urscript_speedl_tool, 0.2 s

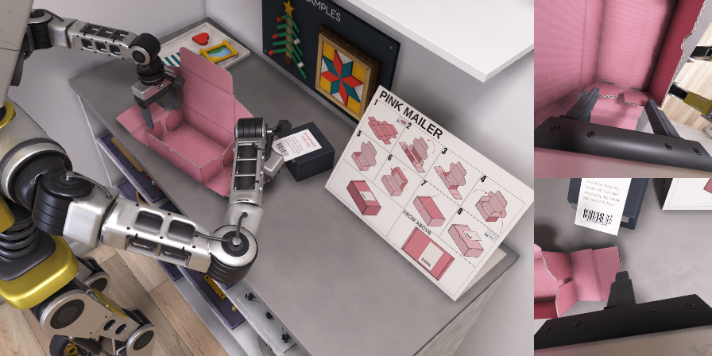R -16 999 842, 12 96 25, 81 5 -58, 0. L -294 1008 1071, 6 100 -5, -65 0 -76, 81. Base. Camera 1090, -1 77 64, 100 1 0

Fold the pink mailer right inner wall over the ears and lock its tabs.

speedl(in_tool([-0.024, 0.072, 0.113, 0.02, 0.00, 0.29]), a=5) # right
rq_move(255) # right
speedl(in_tool([0.000, 0.000, 0.000, 0.00, 0.00, 0.00]), a=5) # left
rq_move(64) # left
set_base([0.000, 0.000, 0.00])
